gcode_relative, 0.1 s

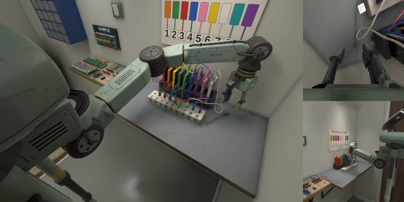R 757 -325 91, -1 0 -100, 42 91 0, 50. Base. Camera 168 -330 534, 58 47 -66, 60 -80 -4

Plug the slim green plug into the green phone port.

G91 G1 X0.9 Y0.8 Z-7.2 A-0.1 B0.1 C-0.2 S50.1
